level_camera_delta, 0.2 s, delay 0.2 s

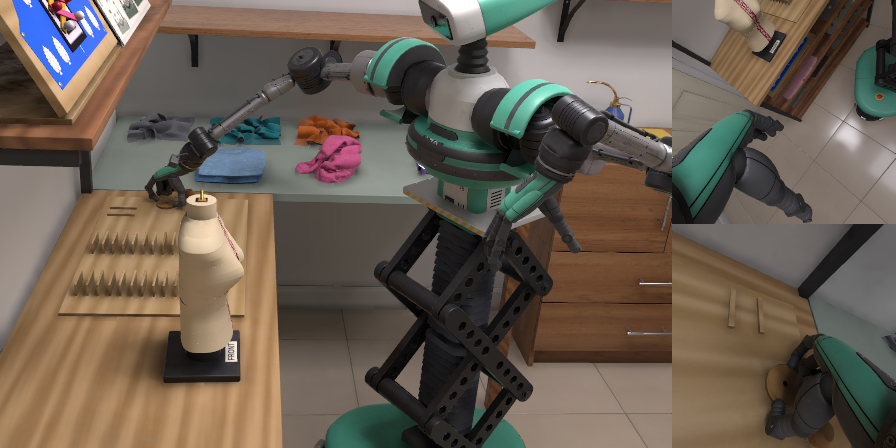R -401 902 2061, -1 100 -1, -90 -1 43, 28, tips 17 18 107, 16 77 108, 6 44 68, -10 40 60, -21 40 55. L 338 548 1151, 34 93 -9, 90 -36 -25, 96, tips 15 12 123, 21 -106 124, 4 -106 125, -13 -107 122, -28 -104 102. Base. Camera 910, 2 41 91, 100 -6 0

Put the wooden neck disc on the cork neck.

R500497500500500500485t500509498i501490497m500500497r500501497l500501498 L500500500 B500500500
